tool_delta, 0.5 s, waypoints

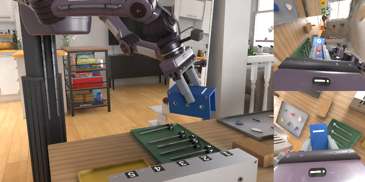R 155 159 692, 45 89 -2, -54 26 -80, 53. L 195 144 840, 17 19 -97, -13 -97 -22, 19. Camera 303, 0 21 98, 100 2 0

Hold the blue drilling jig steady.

R500500499500500500490 L496500505500500500481
